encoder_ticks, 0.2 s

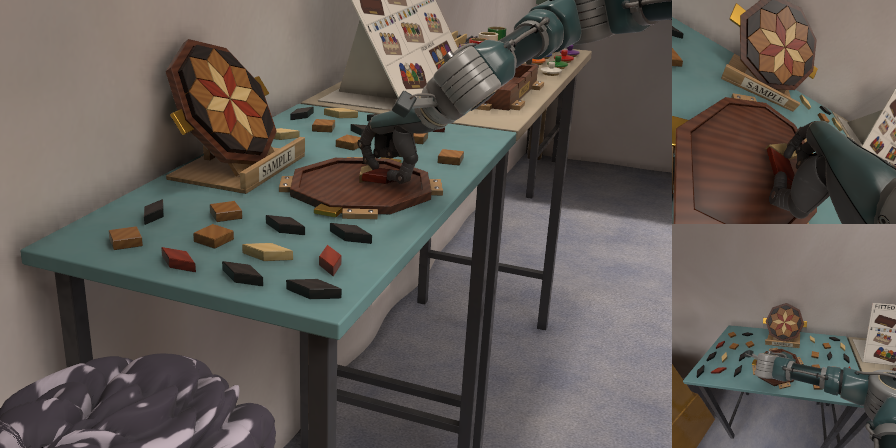R joints 76 30 -96 101 28 -87 103, 600 -64 16, 17 -5 -98, 90 -40 18, 12, tips 18 28 107, 18 64 108, 6 45 62, -11 42 56, -22 42 51. Torso joints 646. Base. Camera 157 1147 479, 36 -85 -39, -92 -40 1
2917,2391,951,3202,2372,1054,3223,12,18,28,107,18,64,108,6,45,62,-11,42,56,-22,42,51,646,0,0,2048

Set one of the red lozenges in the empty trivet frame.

2918,2394,951,3204,2373,1054,3223,0,17,31,106,19,58,106,6,45,62,-11,43,56,-21,41,51,646,0,0,2048
